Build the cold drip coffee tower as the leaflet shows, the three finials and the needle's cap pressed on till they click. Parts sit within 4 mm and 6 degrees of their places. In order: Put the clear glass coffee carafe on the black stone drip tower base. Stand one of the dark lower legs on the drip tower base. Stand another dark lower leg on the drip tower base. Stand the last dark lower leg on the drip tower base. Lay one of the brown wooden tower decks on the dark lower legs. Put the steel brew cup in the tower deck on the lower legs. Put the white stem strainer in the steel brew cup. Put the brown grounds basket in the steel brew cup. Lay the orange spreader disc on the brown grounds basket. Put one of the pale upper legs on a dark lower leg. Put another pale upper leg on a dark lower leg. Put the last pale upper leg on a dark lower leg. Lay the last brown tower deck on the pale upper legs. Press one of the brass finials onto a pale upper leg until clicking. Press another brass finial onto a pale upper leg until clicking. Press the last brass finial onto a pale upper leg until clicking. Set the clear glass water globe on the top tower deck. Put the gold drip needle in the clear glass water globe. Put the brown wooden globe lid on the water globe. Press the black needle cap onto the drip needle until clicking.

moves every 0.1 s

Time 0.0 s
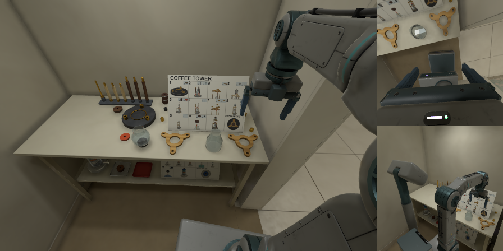C544 R556582343500600500599500483110e542522256 E510544

R500501500
R500500500
R500496500e500495500
R500491500e500489500
R500485500e500483500
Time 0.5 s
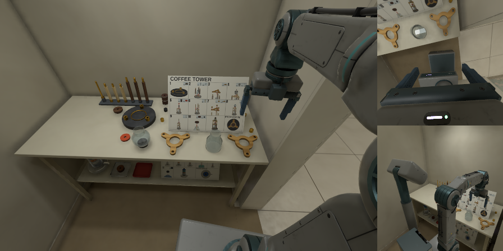C545 R556581343500600500599500483110e542522256 E510544

R500481500e500480500
R500476500e500478500
R500474500e500478500
R500477500e500478500
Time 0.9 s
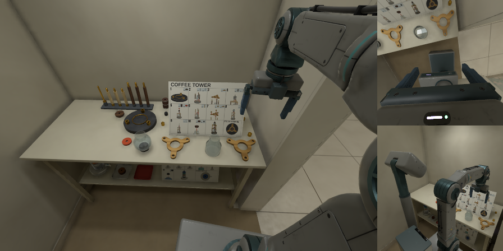C544 R556580343500600500599500483110e542522256 E510544

R500478500e500478500
R500479500e500478500
R501480500e500478500
R500480500e500478500
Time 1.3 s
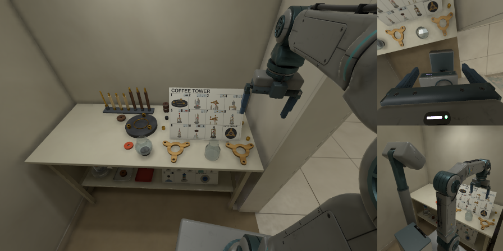C544 R556580343500600500599500483110e542522256 E510544

R500479500e500478500
R500478500e500478500
R500480500e500478500
R500480500e500478500
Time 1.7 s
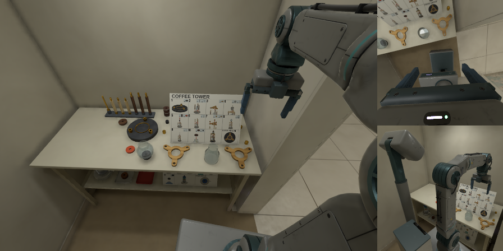C544 R556580343500600500599500483110e542522256 E510544

R500479500e500478500
R500479500e500478500
R500480499e500478500
R500481499e500478500
